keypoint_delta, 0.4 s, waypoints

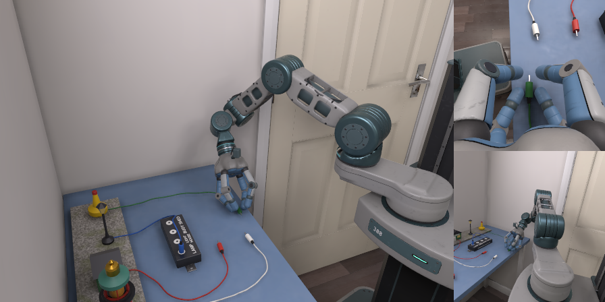R 45 671 881, 22 69 -69, -82 51 25, 33, tips 0 -26 158, 26 0 158, 0 26 157, -26 0 157. Camera 699, 1 48 87, 100 -1 0

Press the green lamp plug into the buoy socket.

R499504500504499500497504503t500501499i500500500m500501501r500500501
